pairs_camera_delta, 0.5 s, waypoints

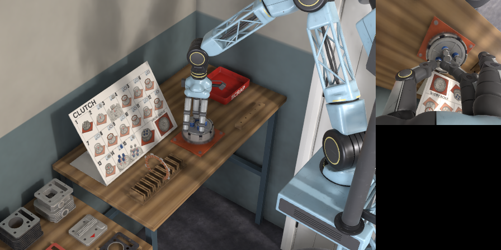R 39 -49 2183, -1 76 64, -17 63 -75, 5, tips 0 -15 175, 30 100 174, 0 13 176, -30 100 174. Base. Camera 1486, 1 -76 -65

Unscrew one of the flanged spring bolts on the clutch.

position x=+0 y=-1 z=+1 rotation rx=+0.4 ry=-24.5 rz=-20.5 grip=-5 thumb thumb_x=+0 thumb_y=+17 thumb_z=-8 index index_x=+0 index_y=+0 index_z=+0 middle middle_x=+0 middle_y=-25 middle_z=-12 ring ring_x=+0 ring_y=+0 ring_z=+0 | base forward=+0 left=+0 turn_left=+0.0
